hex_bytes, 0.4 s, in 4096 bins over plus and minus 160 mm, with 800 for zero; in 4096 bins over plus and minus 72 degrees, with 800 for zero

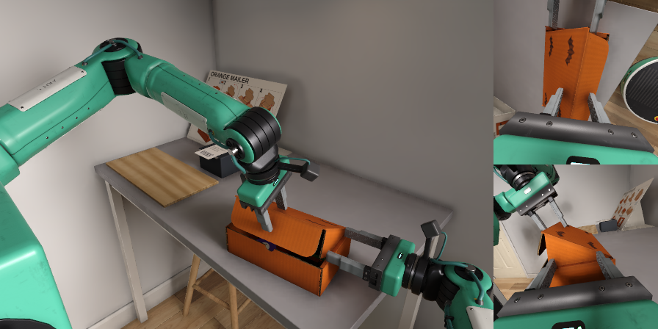R 181 444 533, -80 2 60, 60 0 80, 80. L 47 392 568, 20 94 28, -56 34 -76, 50. Base. Camera 525, -1 44 90, 100 2 0

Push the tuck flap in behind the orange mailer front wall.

80080080080080080045480282C9138F77F7803A53800800800
